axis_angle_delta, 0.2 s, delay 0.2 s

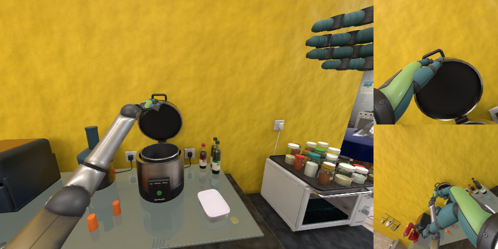R 318 -124 1581, 0 100 -1, 100 1 8, 96, tips 15 -12 123, 21 106 124, 4 106 125, -13 107 122, -28 104 102. L 823 341 1390, 79 -6 -61, -60 -21 -77, 28, tips 69 -88 87, 32 -125 113, 6 -137 117, -20 -127 113, -45 -108 97. Camera 140 18 1503, 95 19 -24, 20 -98 0

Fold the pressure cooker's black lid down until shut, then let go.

right position: 0.2 0.0 0.0
left position: -0.9 -0.5 2.4; rotation: 0.55 0.83 0.02 4.4; gripper: 1.8; thumb: 0.0 0.0 0.0; index: 0.0 0.5 0.3; middle: -0.1 1.6 0.9; ring: 0.0 0.2 0.2
